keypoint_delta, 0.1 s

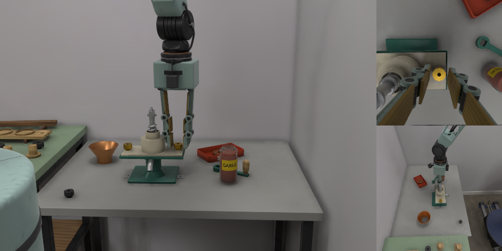R -36 388 1221, 0 100 0, 98 0 -21, 37. Base. Camera 512, 0 27 96, 100 1 0

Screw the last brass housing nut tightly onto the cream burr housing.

R500499500499500490501500511 B500500500
